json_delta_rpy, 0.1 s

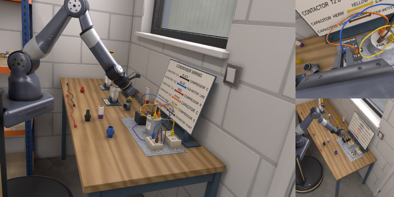R 345 -505 119, 49 -52 -70, -72 -69 0, 11. Base. Camera -786 -927 517, 90 31 -30, 36 -93 12

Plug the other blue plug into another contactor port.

{"arm": {"position": {"x": -0.2, "y": 0.0, "z": -1.3}, "grip": 0.00}}
